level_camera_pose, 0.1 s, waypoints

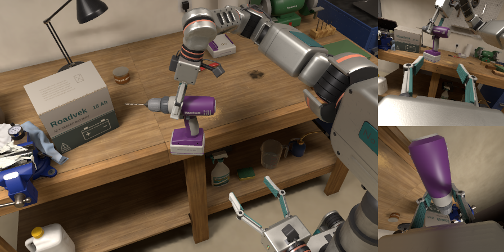R -80 637 727, -30 95 -9, -11 -13 -99, 54. L 118 732 479, -43 -5 90, 90 0 43, 100. Camera 886, -5 70 71, 100 7 0
R480659432470595491489487401054 L530683370457495590590500543100

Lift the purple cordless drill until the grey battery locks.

R471655444468595498467487406045 L530683370458496590590501543100
